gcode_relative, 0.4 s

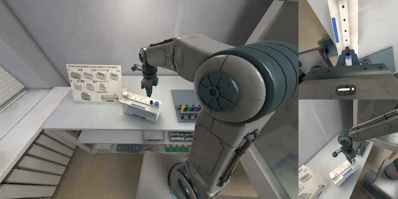R 422 237 229, 0 -1 -100, 98 -19 0, 17. Base. Camera 2 164 641, 67 12 -74, 17 -98 0

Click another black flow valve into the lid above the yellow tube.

G91 G1 X-1.6 Y18.7 Z-33.5 A0.0 B0.0 C0.0 S0.0
